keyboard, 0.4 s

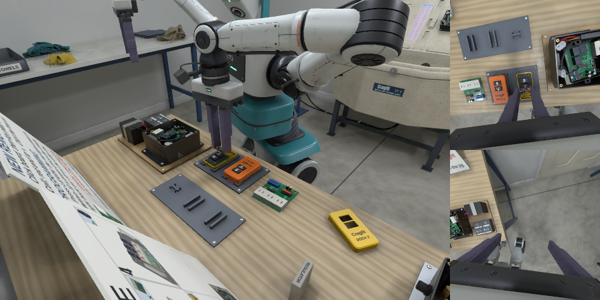R -320 216 928, 0 100 0, -40 0 92, 128. L -18 368 582, 4 100 -7, -70 8 71, 27. Base. Camera 1319, -1 55 83, 100 2 0

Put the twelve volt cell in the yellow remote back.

L> d13 f9 w14 x3
